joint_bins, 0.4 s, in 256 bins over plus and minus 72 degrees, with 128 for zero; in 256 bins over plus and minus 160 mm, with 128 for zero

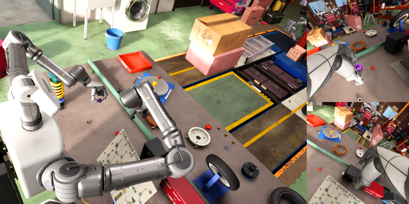R joints 87 44 -54 114 -115 97 -98, 538 -9 1276, 0 9 -100, 100 3 0, 30, tips 14 19 122, 16 82 123, 7 47 80, -11 43 71. L joints 33 95 -65 131 39 -23 78, 516 342 1069, -3 -37 -93, -100 9 -1, 12, tips 16 -31 122, 18 -69 123, 7 -48 68, -11 -47 60. Torso joints 872. Base. Camera -43 -613 2171, 54 49 -68, 79 -58 21

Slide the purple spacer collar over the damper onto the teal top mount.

128 128 128 128 128 128 128 75 128 128 128 128 128 128 128 128 128 128 128 128 121 155 126 129 134 149 131 0 128 128 128 128 128 128 128 128 128 128 128 128 128 128 128 128
